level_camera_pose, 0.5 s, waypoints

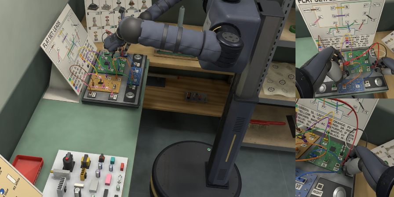R -68 1055 1611, -7 94 -33, -99 -2 15, 0, tips 15 36 124, 16 54 126, 6 45 63, -10 43 56, -22 42 51. L -94 929 1444, 19 84 51, 95 -29 13, 2, tips 18 -34 106, 19 -57 107, 7 -45 63, -11 -43 56, -22 -42 51. Base. Camera 1899, 5 65 76, 100 -7 0
R483764653493594467401498515000t500500500i500500500m500500500r500500500l500500500 L476732611519584551595471513002t500500500i500500500m500500500r500500500l500500500 B500500500

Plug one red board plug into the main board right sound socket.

R483764654494594467401498515001t502511496i502489495r500499500l501500500 L476732611519584551595471513000t500495498i501506496l501501500
